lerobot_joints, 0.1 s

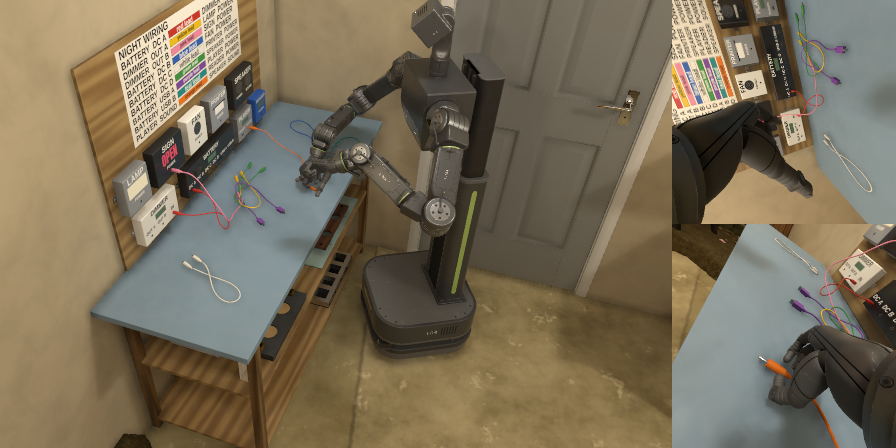R joints 28 39 -55 109 38 -57 25, 454 -82 772, -9 10 -99, 83 55 -2, 11, tips 14 23 91, 14 56 92, 6 36 63, -8 34 55, -18 33 50. L joints 27 58 -27 134 29 -64 -23, 520 239 1011, 71 41 -57, -50 87 0, 61, tips 13 11 103, 13 -89 104, 5 -37 62, -9 -33 56, -18 -33 51. Torso joints 711. Base. Camera 739 1745 2120, -16 -75 -64, -98 18 3
{"right_j1.pos": 28.3, "right_j2.pos": 39.3, "right_j3.pos": -55.2, "right_j4.pos": 108.9, "right_j5.pos": 37.9, "right_j6.pos": -56.6, "right_j7.pos": 24.7, "right_grip.pos": 13, "right_thumb_x.pos": 14.1, "right_thumb_y.pos": 22.9, "right_thumb_z.pos": 90.9, "right_index_x.pos": 14.4, "right_index_y.pos": 55.5, "right_index_z.pos": 91.6, "right_middle_x.pos": 5.7, "right_middle_y.pos": 36.4, "right_middle_z.pos": 62.5, "right_ring_x.pos": -8.1, "right_ring_y.pos": 34.0, "right_ring_z.pos": 55.5, "right_little_x.pos": -18.0, "right_little_y.pos": 33.0, "right_little_z.pos": 49.8, "left_j1.pos": 26.6, "left_j2.pos": 58.0, "left_j3.pos": -27.3, "left_j4.pos": 133.8, "left_j5.pos": 28.8, "left_j6.pos": -63.5, "left_j7.pos": -22.8, "left_grip.pos": 75, "left_thumb_x.pos": 12.7, "left_thumb_y.pos": 10.6, "left_thumb_z.pos": 103.2, "left_index_x.pos": 12.9, "left_index_y.pos": -88.9, "left_index_z.pos": 103.9, "left_middle_x.pos": 5.3, "left_middle_y.pos": -36.7, "left_middle_z.pos": 62.4, "left_ring_x.pos": -8.6, "left_ring_y.pos": -33.4, "left_ring_z.pos": 55.8, "left_little_x.pos": -18.1, "left_little_y.pos": -33.0, "left_little_z.pos": 50.6, "t1.pos": 710.7, "forward.pos": 0.0, "left.pos": 0.0, "turn_left.pos": 0.0}

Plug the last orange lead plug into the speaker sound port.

{"right_j1.pos": 29.9, "right_j2.pos": 40.9, "right_j3.pos": -54.0, "right_j4.pos": 110.9, "right_j5.pos": 41.0, "right_j6.pos": -58.1, "right_j7.pos": 24.0, "right_grip.pos": 13, "right_thumb_x.pos": 14.2, "right_thumb_y.pos": 22.9, "right_thumb_z.pos": 90.9, "right_index_x.pos": 14.2, "right_index_y.pos": 55.3, "right_index_z.pos": 91.6, "right_middle_x.pos": 5.6, "right_middle_y.pos": 36.5, "right_middle_z.pos": 61.8, "right_ring_x.pos": -8.1, "right_ring_y.pos": 34.2, "right_ring_z.pos": 55.0, "right_little_x.pos": -17.9, "right_little_y.pos": 33.0, "right_little_z.pos": 49.9, "left_j1.pos": 26.6, "left_j2.pos": 58.0, "left_j3.pos": -27.3, "left_j4.pos": 133.8, "left_j5.pos": 28.8, "left_j6.pos": -63.6, "left_j7.pos": -22.8, "left_grip.pos": 75, "left_thumb_x.pos": 12.6, "left_thumb_y.pos": 10.3, "left_thumb_z.pos": 103.3, "left_index_x.pos": 13.4, "left_index_y.pos": -89.1, "left_index_z.pos": 104.2, "left_middle_x.pos": 4.9, "left_middle_y.pos": -36.4, "left_middle_z.pos": 63.1, "left_ring_x.pos": -8.6, "left_ring_y.pos": -33.4, "left_ring_z.pos": 55.6, "left_little_x.pos": -17.6, "left_little_y.pos": -32.6, "left_little_z.pos": 51.4, "t1.pos": 710.7, "forward.pos": 0.1, "left.pos": -0.1, "turn_left.pos": 0.0}
